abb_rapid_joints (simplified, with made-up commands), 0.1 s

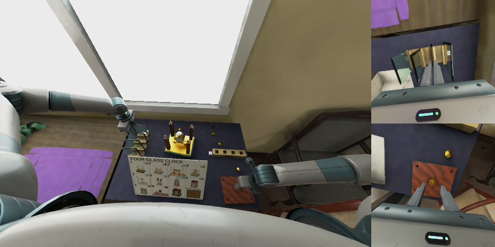R joints 57 60 -121 135 -149 67 -92, 264 -298 866, 0 0 -100, 9 -100 0, 50. L joints 84 53 -123 102 77 -54 -35, 532 367 925, -1 0 -100, 100 1 -1, 5. Torso joints 917. Base. Camera 128 5 1633, 58 4 -81, 7 -100 0
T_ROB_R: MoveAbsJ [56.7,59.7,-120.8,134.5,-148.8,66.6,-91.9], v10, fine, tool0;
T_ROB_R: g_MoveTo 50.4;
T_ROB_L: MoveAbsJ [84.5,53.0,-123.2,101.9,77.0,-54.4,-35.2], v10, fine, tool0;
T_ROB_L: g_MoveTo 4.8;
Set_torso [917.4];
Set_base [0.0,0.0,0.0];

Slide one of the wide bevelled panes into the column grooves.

T_ROB_L: MoveAbsJ [85.1,53.4,-123.1,102.5,77.2,-55.0,-35.1], v30, fine, tool0;
T_ROB_L: g_MoveTo 0.0;
Set_base [0.1,0.1,0.0];
